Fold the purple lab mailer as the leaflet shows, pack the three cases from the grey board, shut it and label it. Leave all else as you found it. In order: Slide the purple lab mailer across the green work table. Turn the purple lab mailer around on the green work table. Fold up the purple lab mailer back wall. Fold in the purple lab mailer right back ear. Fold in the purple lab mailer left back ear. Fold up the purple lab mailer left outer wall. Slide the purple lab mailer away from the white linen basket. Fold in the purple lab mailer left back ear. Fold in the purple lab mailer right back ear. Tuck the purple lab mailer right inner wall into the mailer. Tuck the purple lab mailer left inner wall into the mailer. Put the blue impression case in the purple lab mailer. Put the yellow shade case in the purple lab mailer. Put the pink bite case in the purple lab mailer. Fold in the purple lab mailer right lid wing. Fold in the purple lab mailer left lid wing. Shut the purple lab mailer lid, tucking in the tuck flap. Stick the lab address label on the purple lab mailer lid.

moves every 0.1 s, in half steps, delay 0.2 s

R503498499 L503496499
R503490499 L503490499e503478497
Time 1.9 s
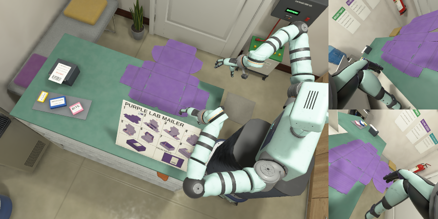C567 R602755415500600500416500554080t513490603i518589604m503590605e682709448 L556759349500600500585500447081t513510603i518411604m503410605e553730267

R503472497e501484498 L503474497e510440489
R504456495501500503500e502472494 L504456495501500503500e517420487
R505452498e502468494 L505450498e519422490
R503456499500500500500e502466494 L503456499e517434493
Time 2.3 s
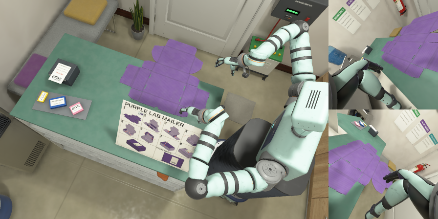C567 R603748415499600500416499554080t513490603i518589604m503590605e683705447 L556753349499600500585501447081t513510603i518411604m503410605e555719265

R500470500e498470495 L500468500501500498500e512448496
R497490501e496484499 L497488501499500497500e507468498
Le503486503
L500502500
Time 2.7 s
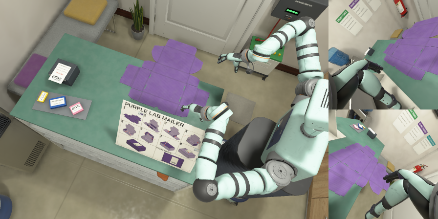C567 R603743415500600500416500554080t513490603i518589604m503590605e684698447 L556747349500600500585500447081t513510603i518411604m503410605e558706264

R501498498500500500500
R503494499
hold
B500496504
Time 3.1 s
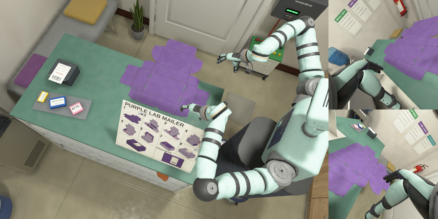C567 R602743416500600500416500554080t513490603i518589604m503590605e684699447 L556748350500600500584500447081t513510603i518411604m503410605e558706264

B499487513
B498477523
B497467532
L510494508 B497457541
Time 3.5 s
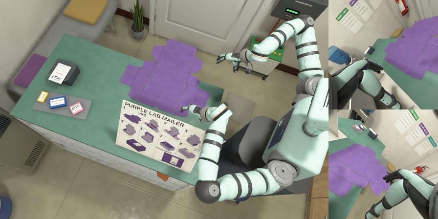C567 R601743416500600500413500549080t513490603i518589604m503590605e682699451 L558748348501600500587500451081t513510603i518411604m503410605e564706264

B497449549
B496443555
B496439559
B497436562
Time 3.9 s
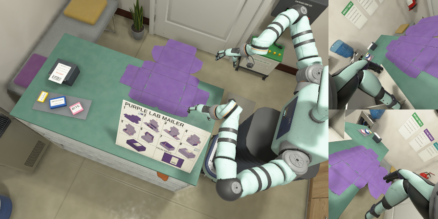C567 R601743423500600500407500537080t513490603i518589604m503590605e675699469 L568748350500600500593500463081t513510603i518411604m503410605e585706266

B497435564
B497436563
B497438560
B497442556
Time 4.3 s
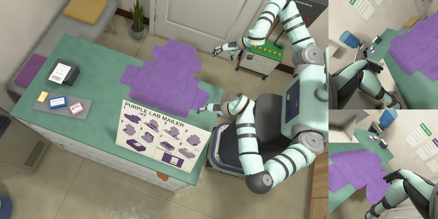C567 R597743432500600500401500516080t513490603i518589604m503590605e661699490 L580748353500600500599500484081t513510603i518411604m503410605e613706273

B497448550
B497456542
B497465534
B498475525
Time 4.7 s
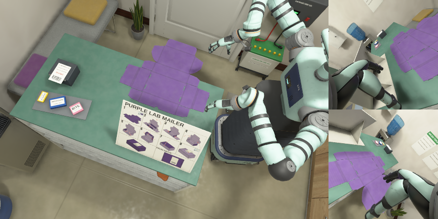C567 R593743438500600499400500503080t513490603i518589604m503590605e647699505 L588748357500600500600500497081t513510603i518411604m503410605e633706284

B499485515
hold
hold
hold
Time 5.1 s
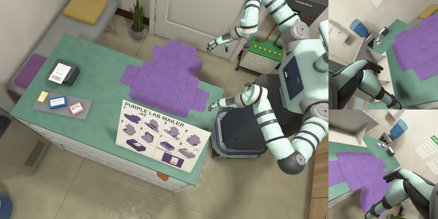C567 R592743439500600500400500497080t513490603i518589604m503590605e642699509 L590748358500600500600500503081t513510603i518411604m503410605e640706287

hold
hold
hold
hold
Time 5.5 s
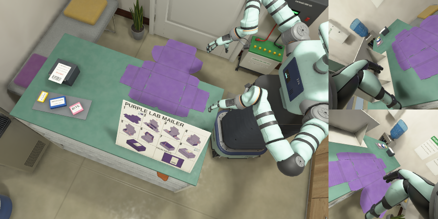C567 R592743438500600500400500497080t513490603i518589604m503590605e642699510 L590748357500600500600500503081t513510603i518411604m503410605e640706288

hold
hold
hold
hold
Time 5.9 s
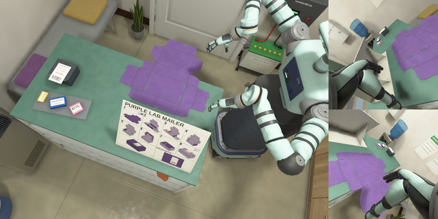C567 R592743438500600500400500498080t513490603i518589604m503590605e642699510 L590748358500600500600500503081t513510603i518411604m503410605e640706288

L504498501500502500500
L507504505501506498500
L511514510501514496500e494530498
L518522515505524493500e497548490
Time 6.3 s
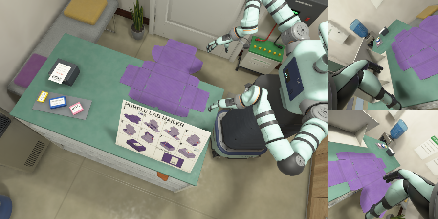C567 R592743438500600500400500498080t513490603i518589604m503590605e642699510 L591749358501600500600499500081t513510603i518411604m503410605e640707287

L524530515506532494500e500564487
L526534516508540495500e506578483
L528534512510544497500e513588481
L530530506512544502500e527594478
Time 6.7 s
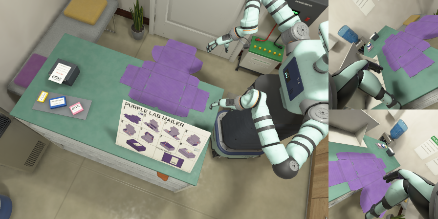C567 R592743438500600500400500498080t513490603i518589604m503590605e642699510 L595756362506600503597495476081t513510603i518411604m503410605e640720284

L529530498515540505500e538600478
L526526486515536512500e551598476
L522524474514532516500e561594477
L515518465512526519500e569584480
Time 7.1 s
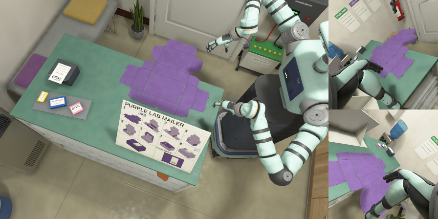C567 R592743438500600500400500498080t513490603i518589604m503590605e642699510 L601763361502599513583506444081t513510603i518411604m503410605e649741279

L513516458507518522500e572572483
L512516455503512522500e571558487
L511512459501508520500e563544491
L508508465499504515500e549530494
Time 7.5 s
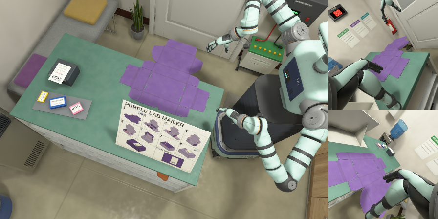C567 R592743438500600500400500498080t513490603i518589604m503590605e642699510 L603767352488597519573521435081t513510603i518411604m503410605e665757275

L505506474498502512500
L505502487
hold
hold
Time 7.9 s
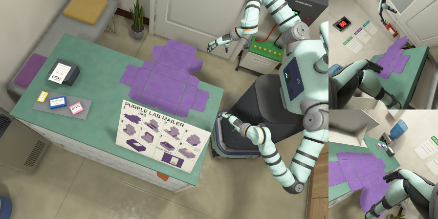C567 R592743438500600500400500498080t513490603i518589604m503590605e642699510 L604768347481596518570526433081t513510603i518411604m503410605e674762274

hold
hold
L502496501
L504494501
hold
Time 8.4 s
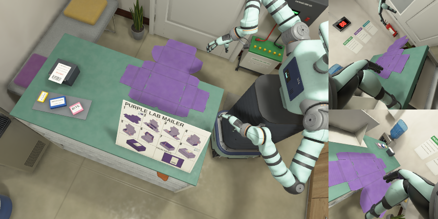C567 R592743438500600500400500498080t513490603i518589604m503590605e642699510 L604768347482597518570526433081t513510603i518411604m503410605e674762274

hold
hold
R503498499
R505502493495500496500
R507506486490498492500
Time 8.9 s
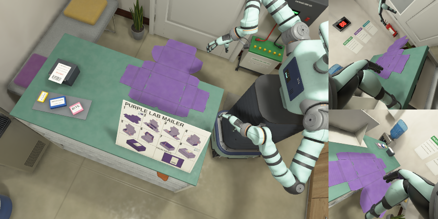C567 R592743438500600500400500498080t513490603i518589604m503590605e642699509 L604768347482597518570526433081t513510603i518411604m503410605e673761274

R513510477484498486500e494506498
R517514466477498481500e493504495
R521514454469498474500e489510494
R524512445462500469500e487518495
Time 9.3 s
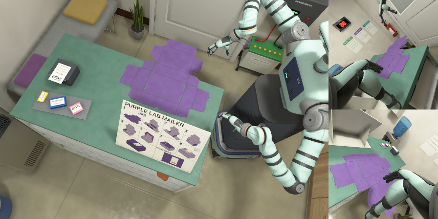C567 R595746432511599488401510496080t513490603i518589604m503590605e641700509 L604768347482597518570526433081t513510603i518411604m503410605e673761274

R525506437455504465500e485520495
R526498429447508458500e483526494
R523486423440514453500e484524492
R516470421434520448500e483530494
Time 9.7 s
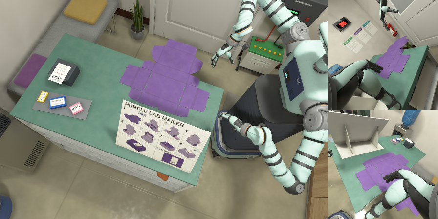C567 R601748417536583457407536491080t513490603i518589604m503590605e637704507 L604768347482597518570526433081t513510603i518411604m503410605e673761274

R504452423427526444500e485532495
R485440429424534439500e482538491
R462432441422542434500e484538492
R435428457420550428500e483544489
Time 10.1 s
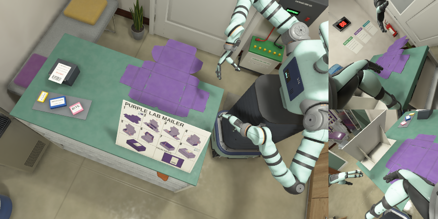C567 R602737399548530418427565481080t513490603i518589604m503590605e634710505 L605768347482597518570526433081t513510603i518411604m503410605e673761274

R407432481423558423500e483544488
R383452507425564418500e486548491
R368476531427568414500e486548486
R363506550431570409500
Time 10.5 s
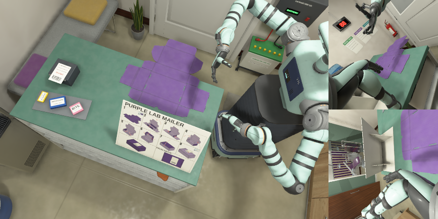C567 R580721393505459409461583461080t513490603i518589604m503590605e630719502 L604768347482597518570526433081t513510603i518411604m503410605e673761274

R366520554429570402500
R378514543417568394500e474552459
R397510531401566386500e469554444
R422524521394562381500e469556433
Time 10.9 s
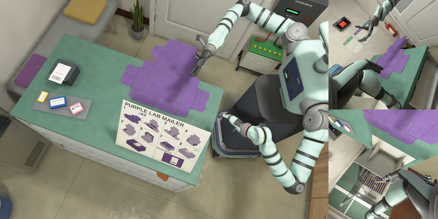C567 R544723405419452466496562422080t513490603i518589604m503590605e626729497 L604768347482597518570526433081t513510603i518411604m503410605e673761274

R450544514395556385500
R478562509403552393500
R498574506413550399500e487552436
R514582503427548408500e494552440
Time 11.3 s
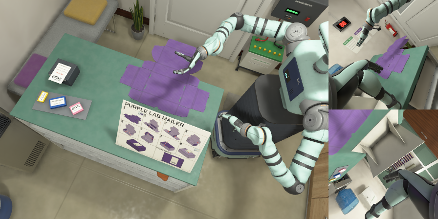C567 R534735409403521512488503401080t513490603i518589604m503590605e621741483 L604768347482597518570526433081t513510603i518411604m503410605e673761274

R523586500439544414500e499550444
R530590500453540424500e502546452
R535590502467536433500e506542460
R537580503476532442500e508536465
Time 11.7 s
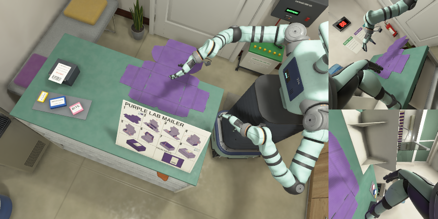C567 R539757409445582515448480417080t513490603i518589604m503590605e621752472 L604768347482597518570526433081t513510603i518411604m503410605e673761274

R535570504483526452500e508528471
R530556505490518462500e508522477
R523538502494512475500e506516483
R515520501497508486500
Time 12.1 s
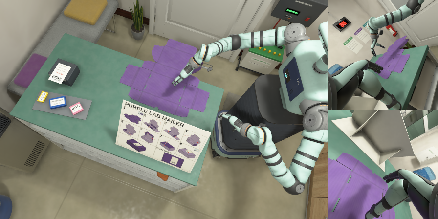C567 R548775409485598509427495432080t513490603i518589604m503590605e623759466 L604768347482597518570526433081t513510603i518411604m503410605e673761274

hold
hold
hold
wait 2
R503494503
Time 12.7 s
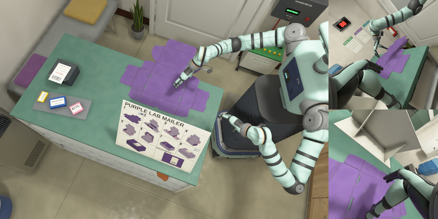C567 R549777409489599509425498434080t513490603i518589604m503590605e624760465 L604768347482597518570526433081t513510603i518411604m503410605e673761274

R505494504
hold
hold
R496522501t500501500i500499500m500499500
R488548498t500504501i500497501
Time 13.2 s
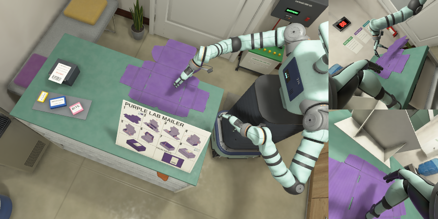C567 R550777409489599509425498434080t513490603i518589604m503590605e624760465 L604768347482597518570526433081t513510603i518411604m503410605e673761274

R487558495t500516504i500490503m500494501
R487558495t500507501i500494501m500495500
R487556495i500496500m500495500
R489552496i500500499m500496500
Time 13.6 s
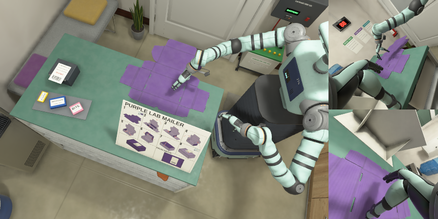C567 R547788408490599509425498434075t513497605i518584606m503587606e625763462 L604768347482597518570526433081t513510603i518411604m503410605e673761274

R494538498i500503498
R499522502i500504498m500497500
R503514503i500504498
R504510501t500504500i500503499
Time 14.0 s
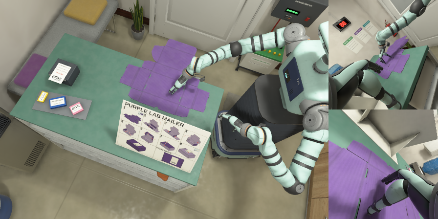C567 R544798407489599509425498434068t513499605i517579607m504582606e626765460 L604768347482597518570526433081t513510603i518411604m503410605e673761274

R504508501t500515501i500496501m500495500
Rt502525500i500489501m500491500
Rt502524500i500490501
Rt502519500i500493500m500496500
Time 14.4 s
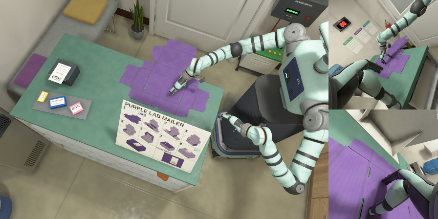C567 R545799407489599509425498434062t511502605i517577608m504577606e626765460 L605768347481597518570526433081t513510603i518411604m503410605e673761274

R501510503t502505500i500498499m500502500 Lt500498501i500502501m500502500
R513510498t502497500i501500498m500505500 Lt500494501i500503501
R530510494t502495500i501502499m500505500 Lt500498501i500502501
R547508487t504491500i501503499m500504500 Lt500495501i500503501m500501500
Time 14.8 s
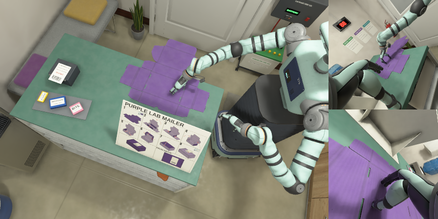C567 R546799407489599509425498434048t509513605i517573607m504575606e626766460 L605768347482597518570526433081t513508604i518412605m503412605e673761274

R561508484t505491500i501504500 Lt500488502i500508502m500504500
R569508480t506491500m500502500 Lt500497500i500504500m500505500
R574506478i501501500 Lt500497499m500505500
R575506476t505493500 Lt500501499i500500499m500505500
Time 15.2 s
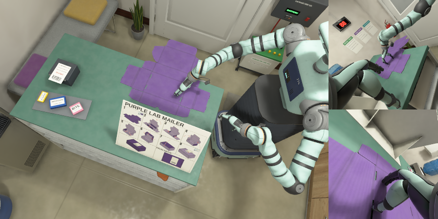C567 R555800404488599509425497434058t508508605i517578606m504578606e632773463 L604768347482597518570526433072t513501605i518418606m504414605e673761274

R575506474m500501500 Lt500498499i500503499m500505500
R575504474t505495500i501500500 Lt500497500i500504500m500505500
R575504476 Lt500495500i500504500m500505500
R576504477 Li500505500m500505500
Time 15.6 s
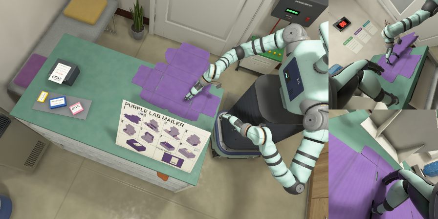C567 R571800398488599509425497434064t507503605i517580606m503579606e639780464 L605768347482597518570526433067t513500604i518421605m504420605e673761274

R574504478 Lt500492500i500505500m500502500
R562504480i500499500 Lt500498500i500501500m500502500
R553504483 L499498504499498502500t500496500i500505500m500505500
R543502488t505498500e508506501 L477504515502488505500t500492500i500507500m500504500
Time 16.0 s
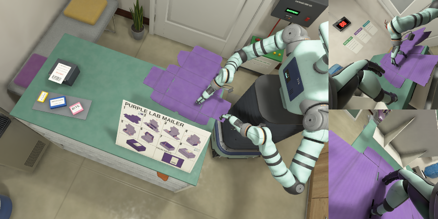C567 R588800393488599509425497434066t507501604i518581605m503580606e645786462 L605768347482597518570526433055t513493604i518426605m504425605e673761274

R535496491t505500500i500497500m500498500e494494511 L454508528503478510500t500498500i500502500m500502500
R527482497499496497500t505504501i500496501e490492509 L440512538504470512500t500498500i500501500m500501500
R518468502498494499500t503514501i500490501m500495500 L441512538506470513500t500502500i500501500m500502500
R509474503498496499500t502522499i500486500m500493499 L467504526503480510500i500501500
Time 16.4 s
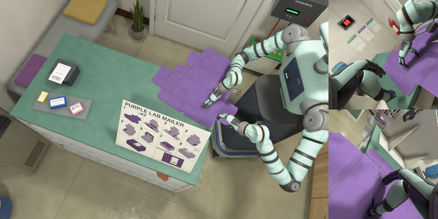C567 R595799390489599509425498434066t511501604i518579605m503579606e645786463 L597770350475595517576530442047t513489605i518430605m504429605e667768281

Rt501516499i500490500 Lm500502500
Rt500490499i500506499m500502500
Rt499489500i500504500m500498501
Rt500486500i500507499m500502500 L500498500
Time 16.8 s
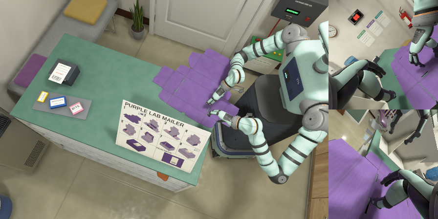C567 R597795390489599507427497432040t513517604i518568606m504573605e645786463 L590771355468594516581535453047t513490605i518431605m504431605e664772286

Rm500501500 L499498502
Rt500496500
Ri500501500
hold
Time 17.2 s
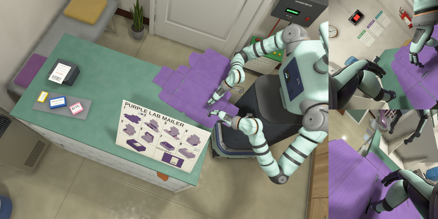C567 R597795390489599508427497432057t513505605i518575605m504575605e645786463 L590771354468594516581535453047t513490605i518431605m504431605e664772286

R506496502500498500500i500498500 L499498504499498502500t500499500i500501500
R524494504496484501500t500505500i500495500m500498500 L472504518502486507500t500495500i500503500m500502500
R544490507489472500500t500502500i500497500 L447510534507472511500t500498500i500502500
R553490513488466498500t500504500i500496500 L438514543506468513500t500495500i500503500m500502500
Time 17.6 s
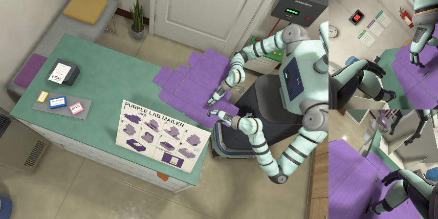C567 R599795390489599506431496428058t513504605i518573605m503575605e645786465 L587772356465593515582537457045t513489605i518432605m504431605e662774289

R553490513488464498500t500512500i500492500m500495500 L435514545505466515500t499500500i500501500m500502500
R552488508487464500500t500501500i500499500m500499500 L436514543505466515500
R555488507488464498500t500507500i500495500m500496500 L436512541505468515500t500501500m499500500
R552490508488466498500t500498500i500502500m500498500 L432512541504472512500m500501500
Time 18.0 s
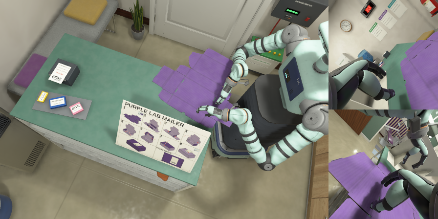C567 R610793392489599494452489413044t513512605i518567605m504571605e650787475 L572776364454588509586547480041t513487605i518434605m504434605e655783307

R552490508488466498500t500500499i500499500m500497500 L425514543503480510500
R552490508488464498500t500499500i500501500m500498500 L416516544502490507500
R552490508488464498500t500501500i500499500m500497500e522502527 L410516542
R550490508488464498500t500503500i500498500m500499500 L409516541
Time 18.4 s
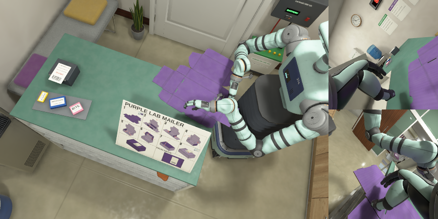C567 R622791394493598482476481405044t513511604i518567605m504569605e653787483 L554780373448585503585552494041t513487605i518434605m504434605e646783322

R549492507488466498500t500508499i500494499m500498499 L409516541
R535508504490474498500t500502500i500499500m500499500 L409514541
R519522500494484498500t500499500m500498500 L410514542
R509516499 L418516538
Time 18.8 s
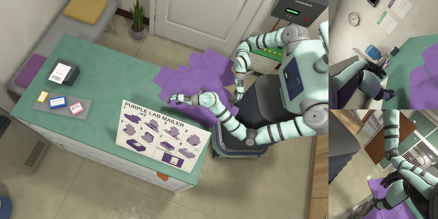C567 R632792395500596473501473404037t513516604i518564605m504567605e658788487 L530785383448585503585553494041t513487605i518434605m504434605e634772334

R504504499500498500500m500499500 L428516534
L458518523
L492526510
L506520500
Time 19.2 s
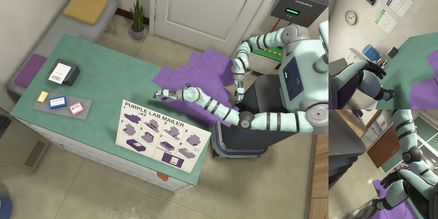C567 R632794395501596472502472404039t513513604i518566605m504565605e660788488 L517789389447585503585553494041t513487605i518434605m504434605e625756351

R503496497
hold
hold
hold
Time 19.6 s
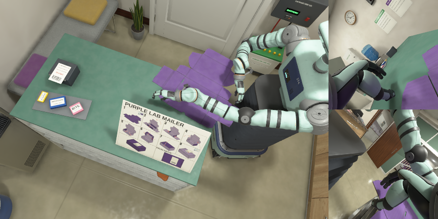C567 R632794395501596473502473404040t513513604i518566605m504565605e660788487 L517792390447585503585553494041t513487605i518434605m504434605e625756353

hold
L505496498
R501498496 L506494496
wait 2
R503498499
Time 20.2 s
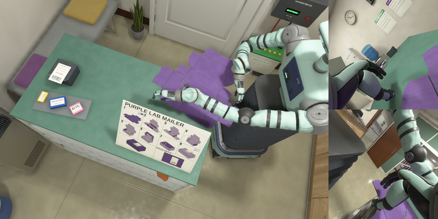C567 R632794395501596473502473404040t513513604i518566605m504565605e660788487 L517792389447585503585553494041t513487605i518434605m504434605e626756352

hold
B502499500
B511498500
B522496500
B526495500
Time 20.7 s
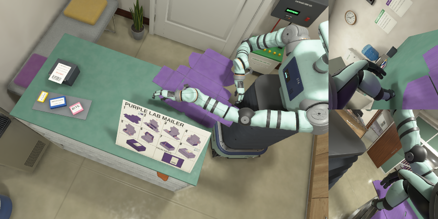C567 R631793395500596473502473404040t513513604i518566605m504565605e657788488 L517791390447584503584554494041t513487605i518434605m504434605e623756352

B519496500
hold
hold
hold
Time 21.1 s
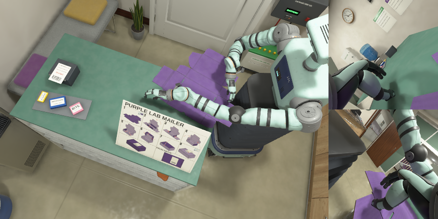C567 R620795397502596472502472404040t513513604i518566605m504565605e650789489 L505794392448585503585552494041t513487605i518434605m504434605e616757353

hold
hold
hold
hold
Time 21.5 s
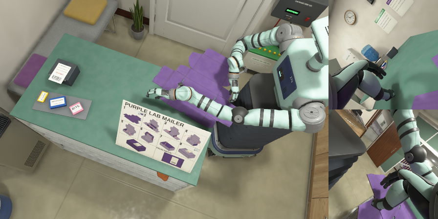C567 R623794396500596473502473404040t513513604i518566605m504565605e650788489 L509791391447585503584553494041t513487605i518434605m504434605e616756354

hold
hold
hold
R513504481 L513498522501506503500
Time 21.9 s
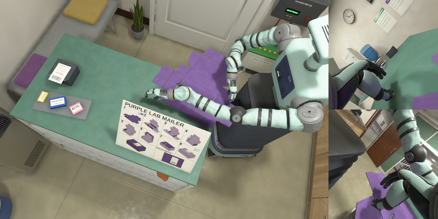C567 R623794397501596473502472404040t513513604i518566605m504565605e650788489 L508792391447585503585553494041t513487605i518434605m504434605e616756353

R522510468 L521502548502512505500
R523508466 L525500554502514507500
R521504471 L527500554502514507500
R514502484 L525500549502514507500
